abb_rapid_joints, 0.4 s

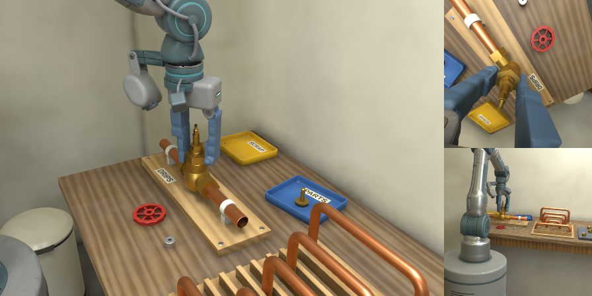R joints 5 6 116 1 57 -45, 452 -29 89, 1 1 -100, -64 77 1, 37. Torso joints 38. Camera 164 -662 458, 44 77 -46, 87 -49 0
MoveAbsJ [4.7,5.9,116.3,1.1,57.5,-44.8], vmax, fine, tool0;
g_MoveTo 37.3;
Set_torso [38.1];

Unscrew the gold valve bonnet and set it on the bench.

MoveAbsJ [7.0,5.2,117.1,0.4,57.2,-101.5], vmax, fine, tool0;
g_MoveTo 27.6;
